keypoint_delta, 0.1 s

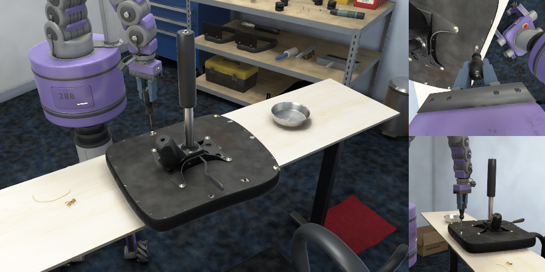R -190 610 1127, 0 100 0, -88 0 48, 29. Base. Camera 826, -1 57 82, 100 1 0

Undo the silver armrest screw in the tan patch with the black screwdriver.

R501500500477501522523501475 B500500500
